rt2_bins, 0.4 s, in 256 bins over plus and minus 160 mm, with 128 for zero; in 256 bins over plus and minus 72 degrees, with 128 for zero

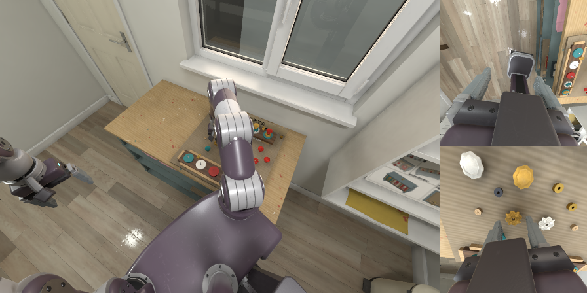R 428 -423 68, 0 1 -100, -77 -64 0, 52. L 415 177 395, 0 0 -100, 0 -100 0, 94. Base. Head -43 57. Camera -6 -48 888, 40 -37 -84, -68 -73 0

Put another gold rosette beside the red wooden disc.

0 128 128 109 128 128 128 113 128 128 128 128 128 128 0 128 128 128 128 128
